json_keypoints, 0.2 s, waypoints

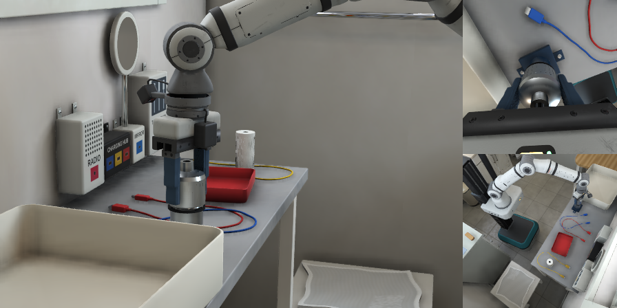R 704 214 102, 0 0 -100, -44 -90 0, 57. Camera 464 1340 429, 15 -96 -23, -99 -15 2
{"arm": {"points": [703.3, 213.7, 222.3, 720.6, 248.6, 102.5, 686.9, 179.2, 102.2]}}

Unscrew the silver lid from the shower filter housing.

{"arm": {"points": [704.6, 214.7, 221.0, 700.2, 258.1, 101.0, 707.4, 171.2, 101.1]}}
